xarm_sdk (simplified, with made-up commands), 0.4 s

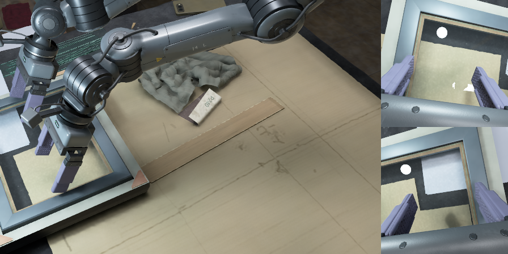R 718 -114 70, 50 8 -86, 1 -100 -9, 94. L 715 91 69, 50 -1 -86, 2 -100 2, 94. Base. Camera 759 754 795, -33 -62 -71, -88 47 0
right.set_servo_cartesian([718.4, -114.1, 69.8, -174.4, -30.1, -2.2])
right.set_gripper_position(849)
left.set_servo_cartesian([715.2, 90.8, 68.5, 178.5, -30.1, 1.8])
left.set_gripper_position(850)
base.move(0.0, 0.0, 0.0)

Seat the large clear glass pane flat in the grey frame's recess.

right.set_servo_cartesian([716.3, -114.1, 77.9, -173.7, -29.9, -2.5])
right.set_gripper_position(850)
left.set_servo_cartesian([714.8, 90.0, 78.5, 178.1, -30.0, 2.0])
base.move(-0.1, 0.1, 0.0)
